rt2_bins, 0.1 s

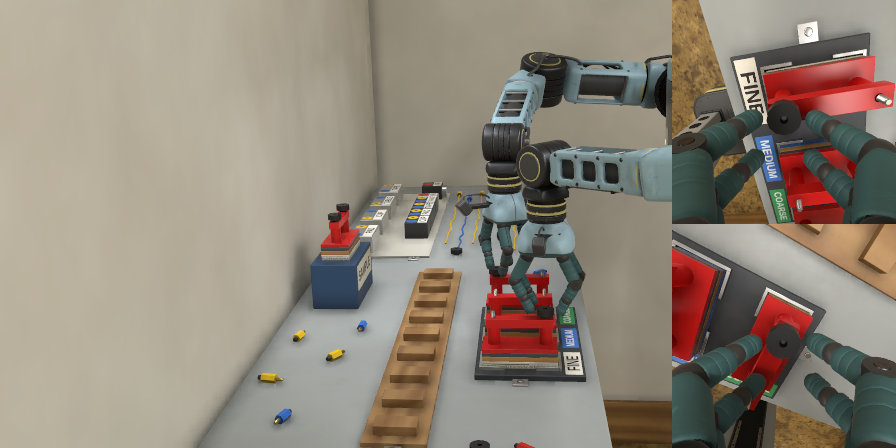R 417 91 105, 0 0 -100, 45 -89 0, 33, tips 18 -24 131, 19 25 131, -19 25 131, -19 -24 131. L 352 302 104, 0 0 -100, 98 -18 0, 32, tips 18 24 131, 19 -24 131, -19 -24 131, -19 24 131. Base. Camera 393 1740 596, 19 -95 -24, -98 -18 -6

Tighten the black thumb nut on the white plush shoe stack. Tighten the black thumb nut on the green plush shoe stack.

0 131 126 128 130 128 174 179 128 128 128 128 128 128 128 128 128 128 128 128 131 129 128 128 128 169 181 128 128 128 128 128 128 128 128 128 128 128 128 128 128 128
